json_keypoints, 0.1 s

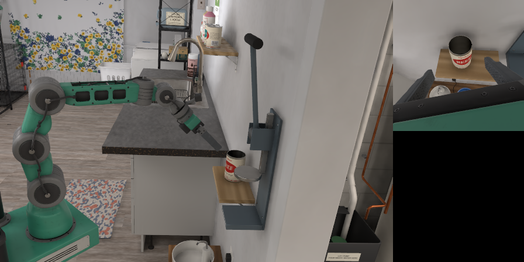R 573 -275 1161, 58 -40 -71, -50 -86 8, 110. Camera -361 -991 1676, 71 60 -38, 67 -74 6
{"arm": {"points": [503.9, -226.2, 1246.0, 605.4, -218.5, 1155.1, 540.4, -330.5, 1165.9]}}

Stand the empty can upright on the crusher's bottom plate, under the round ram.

{"arm": {"points": [523.7, -246.0, 1218.0, 630.1, -247.0, 1132.5, 552.4, -351.2, 1136.0]}}
